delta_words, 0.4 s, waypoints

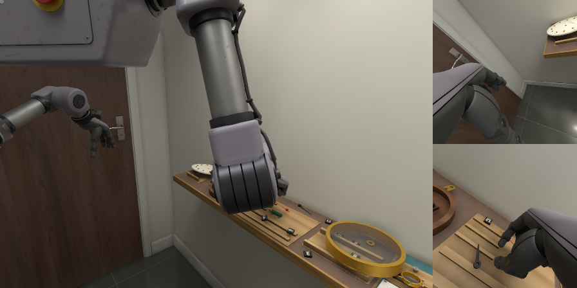R 178 415 751, -9 99 12, 72 -2 69, 7, tips 15 31 124, 22 62 125, 5 43 73, -11 40 65, -27 37 59. L -429 266 856, 0 100 0, -11 0 -99, 96, tips 15 12 123, 26 -105 124, 5 -106 125, -16 -106 122, -40 -102 103. Base. Camera 466, 0 28 96, 100 0 0

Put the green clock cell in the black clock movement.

R right 25 down 8 near 19 tipaway 2 cw 19 tipleft 2 open 7t500495500i501504500m500500500r500500500l500500501 L right 0 B500500500
